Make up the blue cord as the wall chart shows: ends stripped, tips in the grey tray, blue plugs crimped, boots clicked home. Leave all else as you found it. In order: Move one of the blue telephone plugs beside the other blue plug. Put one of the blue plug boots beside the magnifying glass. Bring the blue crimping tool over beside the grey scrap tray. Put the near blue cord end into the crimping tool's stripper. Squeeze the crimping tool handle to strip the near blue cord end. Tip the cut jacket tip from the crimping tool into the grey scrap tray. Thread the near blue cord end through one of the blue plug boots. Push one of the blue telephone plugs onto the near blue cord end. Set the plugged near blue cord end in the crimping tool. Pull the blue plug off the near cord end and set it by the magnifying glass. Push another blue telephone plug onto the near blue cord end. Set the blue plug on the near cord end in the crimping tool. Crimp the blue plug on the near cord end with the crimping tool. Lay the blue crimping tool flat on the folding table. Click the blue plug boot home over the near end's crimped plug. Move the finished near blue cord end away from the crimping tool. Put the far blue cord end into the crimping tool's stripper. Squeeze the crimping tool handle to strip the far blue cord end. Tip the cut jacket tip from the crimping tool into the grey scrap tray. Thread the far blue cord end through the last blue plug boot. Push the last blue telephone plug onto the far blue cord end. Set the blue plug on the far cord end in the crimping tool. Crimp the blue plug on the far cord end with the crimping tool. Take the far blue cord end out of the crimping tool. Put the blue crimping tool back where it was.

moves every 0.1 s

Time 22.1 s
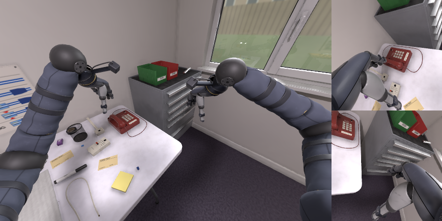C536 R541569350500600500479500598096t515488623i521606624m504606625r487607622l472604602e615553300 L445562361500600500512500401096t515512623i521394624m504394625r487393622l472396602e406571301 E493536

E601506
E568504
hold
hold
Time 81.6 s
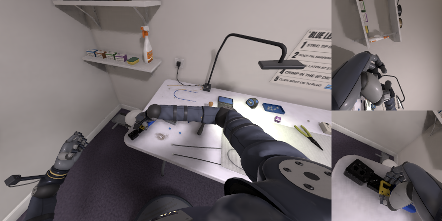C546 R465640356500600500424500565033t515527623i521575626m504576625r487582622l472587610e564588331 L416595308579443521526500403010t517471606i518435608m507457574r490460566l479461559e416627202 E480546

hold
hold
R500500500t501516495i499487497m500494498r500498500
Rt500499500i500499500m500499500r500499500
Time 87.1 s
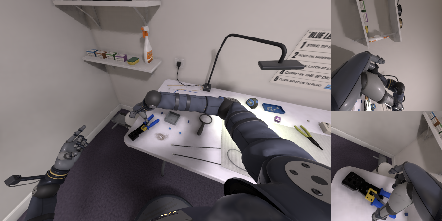C546 R465620356500600500424500565071t515488623i515605624m506543574r490540566l478539560e564579334 L416595308579443521526500403071t515512623i515395624m507457574r490460566l479461559e416627202 E480546

R536498526500514500500t501517501i500482498 Lt500483501i500511501
R544498531500516500500t500516497i500485496e530493495 Lt500485501i500513501
R544498530500516500500t500512490i500487485 Lt500487500i500513500
R542497530500516500500t501512484i501489485 Lt500486500i500513500
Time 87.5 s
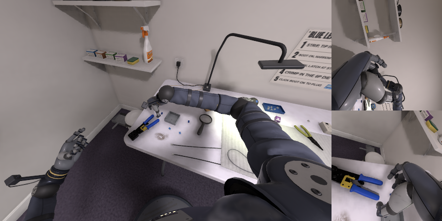C546 R484619369499600500442500582037t515509617i515581614m506543574r490540566l478539560e576576332 L416595308579443521526500403042t515492624i515412625m507457574r490460566l479461559e416627202 E480546

R541498530500516499500t501510487i501490490 Lt500487500i500512500
R542498531500515499500t501512492i501490497 Lt500488500i500512500
R543498531500515500500t501510497i502489499 Lt500491500i500512500
R543499530500516500500t501512499i501489500e518491494 Lt500499500i500503500r500500499
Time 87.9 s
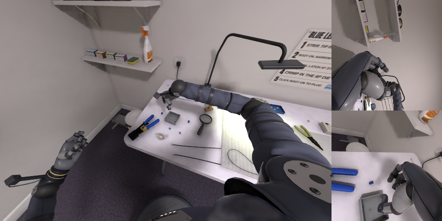C546 R503618383500600499463500593016t517524607i517567608m506543574r490540566l478539560e586575329 L416595308579443521526500403020t515477624i516428625m507457574r490460566l479461559e416627202 E480546

R542501530500516500500t501508500i501495500 Lt500501500i500502500r500501500
R542503530501516499500i500496500 Lt500501500i500502500
R543506530501516499500t500501500i500499500 Lt500495499i500507499m500500498r500500499l500500499
R543507531500516500500t499499498i501493497m500500499r500500499l501500499 Lt500499500i500501500m499500500r500499500l500500501
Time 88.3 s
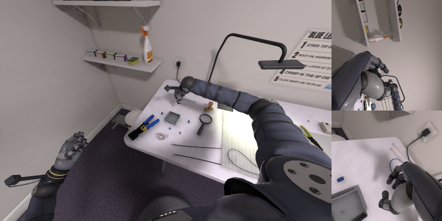C546 R522620396500600500487500599008t518530607i518563608m506543574r490540566l478539560e592573326 L416595308579443521526500403018t515477624i516432625m507457573r490460565l479461559e416627202 E480546

R543509530500516500500t500499500i500499500m500500501r499500500 Lt500495499i500504499m500500499r500499499l500500499
R542509530500515500500t501503499i501496499m500501500r500500499 Lt499499500i499499500m500500501r500500501l500500501
R542509530501516500500t501510496i501492496m500500498r500500497l500500498 Lt500498500i500503500r500501500l500500499
R542509530501516499500t500502500i500502500m500500501r500500501l500500501e498498502 Lt500495499i500505499m500500497r500500497l500500498
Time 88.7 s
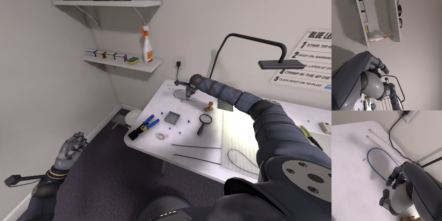C546 R540624410499600500511500599000t518536604i519556605m506543572r490540564l479539558e593573325 L416595308579443521526500403015t515474624i515433625m506457574r490460566l478461559e416627202 E480546

R542510530500516499500i499505502r500500501l500500501e494498504 Lt500499500i500501500m500500501r500499500l501500500
R540510529500516500500e491501505 Lt500502501i500497501r500500501l500500501
R535513526501515500500e488503506
R523516517501509499500
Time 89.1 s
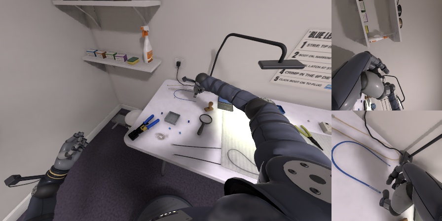C546 R557629422499600500533500595005t518533606i518562608m506543575r490540566l479539560e589573327 L416595308579443521526500403016t515475625i516431626m506457574r490460566l478461559e416627202 E480546

R510516507
R503510501
R500503500
hold
hold
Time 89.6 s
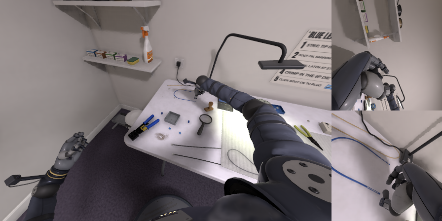C546 R558633422500600500533500594005t518532606i518562608m506543575r490540566l479539560e588575328 L416595308579443521526500403017t515475625i516431626m506457574r490460566l478461559e416627202 E480546

hold
hold
R500508500500499500500
R500517499500498500500
R501521499500498500500
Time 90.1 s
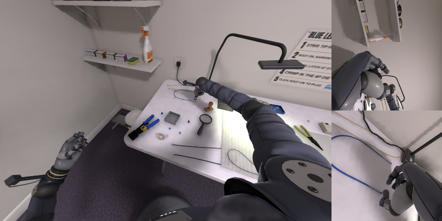C546 R558637422500600500532500595005t518532606i518562608m506543575r490540566l479539560e587576328 L416595308579443521526500403017t515475625i516431626m506457574r490460566l478461559e416627202 E480546

R501520499500498500500
R501515500
R500511500
R500509500
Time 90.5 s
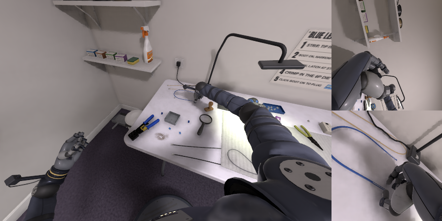C546 R558644422500600500530500595005t518532606i518562608m506543575r490540566l479539560e586579327 L416595308579443521526500403017t515475625i516431626m506457574r490460566l478461559e416627202 E480546

R500508500
hold
hold
hold
R500500499
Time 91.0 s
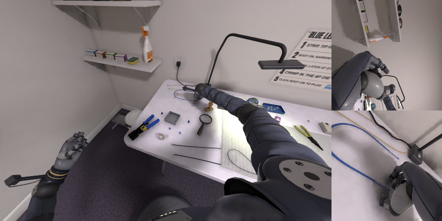C546 R558646422500600500530500595005t518532606i518562608m506543575r490540566l479539560e585580327 L416595308579443521526500403017t515475625i516431626m506457574r490460566l478461559e416627202 E480546

hold
R500501500
R500501500
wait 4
Rt500505500i501495500
hold
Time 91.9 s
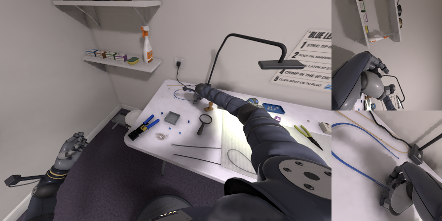C546 R558646422500600500530500595001t518535606i518559608m506543575r490540566l479539560e585580327 L416595308579443521526500403017t515475625i516431626m506457574r490460566l478461559e416627202 E480546

Ri501495500
Ri500495500
Ri500495500
Rt500501500i500496500
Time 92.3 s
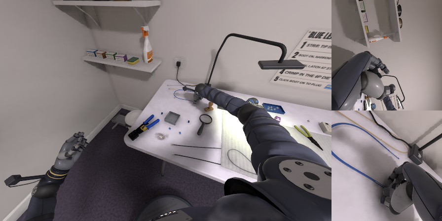C546 R558646422500600500530500595000t518537606i519554608m506543575r490540566l479539560e585580327 L416595308579443521526500403017t515475625i516431626m506457574r490460566l478461559e416627202 E480546

Rt500502500i501497500
Rt500500499i500499499m500500499
Rt500502498i500497498m500500497r500501498l500500498
Rr500500497
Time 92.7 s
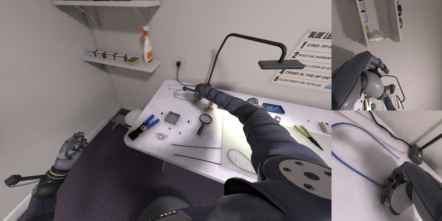C546 R558646422500600500530500595000t517537606i519553607m506543573r490540565l479539558e585580327 L416595308579443521526500403017t515475625i516431626m506457574r490460566l478461559e416627202 E480546

Rt501504498i501496499m500500497r500500497l501500497
Rm500500497r500500497
Rm500500497r500500497l501501498
Ri500497498m500500497r500500497l500500498
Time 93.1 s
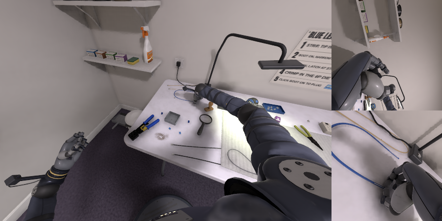C546 R558646422500600500530500595000t518537606i520552608m506543569r490540561l479540555e585580327 L416595308579443521526500403017t515475625i516431626m506457574r490460566l478461559e416627202 E480546

Rm500500497r500500497l500500498
hold
Rm500501498r500501498l500501498
hold
hold
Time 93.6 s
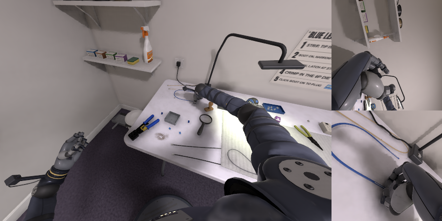C546 R558646422500600500530500595000t518537606i519552608m506544566r490541558l479540553e585580327 L416595308579443521526500403017t515475625i516431626m506457574r490460566l478461559e416627202 E480546

R500496500m500500499r499502499l500501499
R500492500
R501490500
R500490500
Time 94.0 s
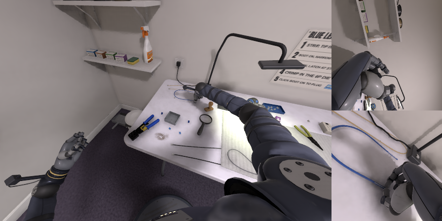C546 R558644422500600500530500595000t518537606i519552608m506544565r490542557l478541552e586579327 L416595308579443521526500403017t515475625i516431626m506457574r490460566l478461559e416627202 E480546

R499487501
R500486500
R501491500
R500497500
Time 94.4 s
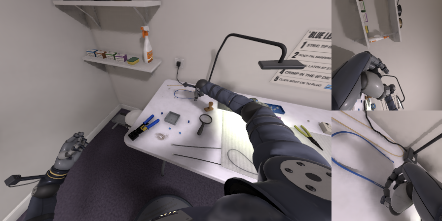C546 R558639422500600500530500595000t518537606i519552608m506544565r490542557l478541552e587578327 L416595308579443521526500403017t515475625i516431626m506457574r490460566l478461559e416627202 E480546

hold
R500500500
R499497499500499500500
R494481496500496500500
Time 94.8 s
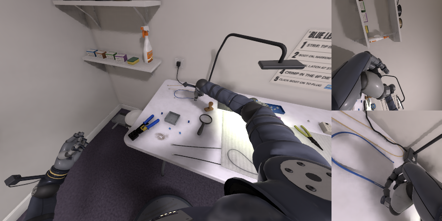C546 R558638422500600500529500596000t518537606i519552608m506544565r490542557l478541552e587577327 L416595308579443521526500403017t515475625i516431626m506457574r490460566l478461559e416627202 E480546

R488463494500492500500
R484455493500490501500
R484454493500490501500
R484455493500490500500e507482501
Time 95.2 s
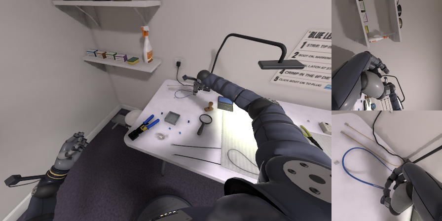C546 R552621419500600500517500599000t518537606i519552608m506544565r490542557l478541552e592572326 L416595308579443521526500403017t515475625i516431626m506457574r490460566l478461559e416627202 E480546

R484455493500489500500e505481502
R484455492499489500500
R484455492499490500500
R484455493500490500500
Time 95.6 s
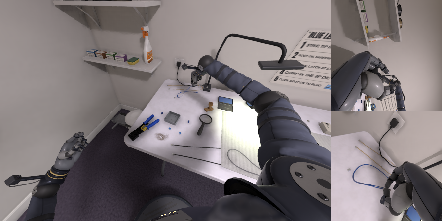C546 R545601416500600500501500600000t518537606i519552608m506544565r490542557l478541552e593565327 L416595308579443521526500403017t515475625i516431626m506457574r490460566l478461559e416627202 E480546

R484455493500490500500
R484455493499490500500
R484455493499490500500
R484456492500490500500
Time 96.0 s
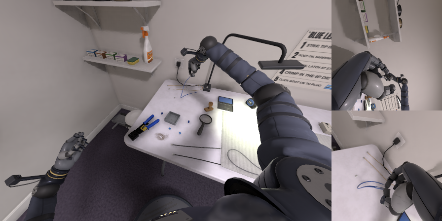C546 R538581413500600500486500599000t518537606i519552608m506544565r490542557l478541552e591558330 L416595308579443521526500403017t515475625i516431626m506457574r490460566l478461559e416627202 E480546

R483456491500490501500e492480506
R483457490500490501500
R482458489500490500500
R481459487500490500500
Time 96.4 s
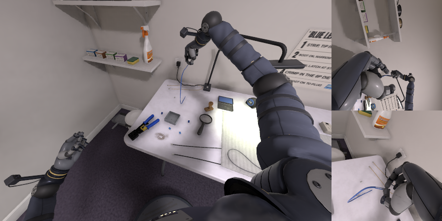C546 R530562408500600500470500596000t518537606i519552608m506544565r490542557l478541552e586550332 L416594308579443521526500403017t515475625i516431626m506457574r490460566l478461559e416627202 E480546

R481459487500490500500
R481459487500490500500
R480459486499490500500
R480460486499491500500
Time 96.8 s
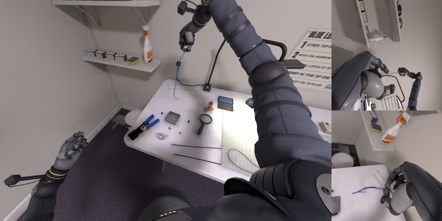C546 R523546403500600500458500591000t518537606i519552608m506544565r490542557l478541552e579541335 L416594308579443521526500403017t515475625i516431626m506457574r490460566l478461559e416627202 E480546

R481459487500491500500
R481459487500490500500
R481459486500490500500e479472499
R481459486500490500500e479470497
